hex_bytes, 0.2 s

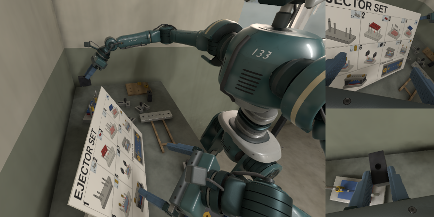R -371 400 817, -60 75 -28, -42 0 91, 28. L 18 332 227, -72 41 56, 49 -28 83, 110. Base. Camera 1424, 4 58 81, 100 -7 0

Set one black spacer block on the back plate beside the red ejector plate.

800800800800800800FF2800800800800800800000654913800
